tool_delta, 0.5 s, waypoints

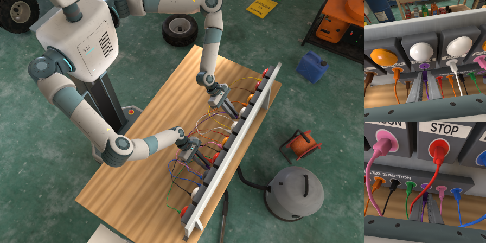R 101 1366 451, 60 71 -37, -52 0 -85, 14. L 246 1236 678, 60 71 -37, -52 -1 -85, 14. Base. Camera 1446, -2 89 46, 100 2 0

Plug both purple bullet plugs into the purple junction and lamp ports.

R500500500500500500486 L499499501500500500486 B501500500
